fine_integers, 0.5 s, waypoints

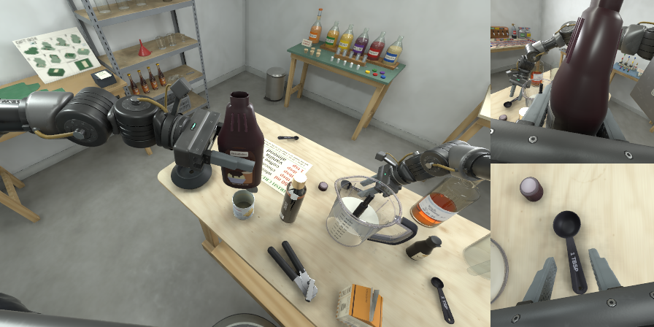R 620 -395 32, 18 43 -88, 91 -42 -1, 47. L 397 20 418, -12 -98 -17, -99 13 -1, 52. Base. Head 5 49. Camera 129 6 693, 66 6 -75, 9 -100 0
62037,-39517,3198,-23667,-15140,-5787,4731,39717,2012,41794,12257,-14056,10443,5224,0,0,0,860,8490

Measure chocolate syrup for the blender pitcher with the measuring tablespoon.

62014,-39517,1906,-23693,-15152,-5815,4731,39632,2023,41898,12245,-14058,10452,4756,-3,0,2,861,8487
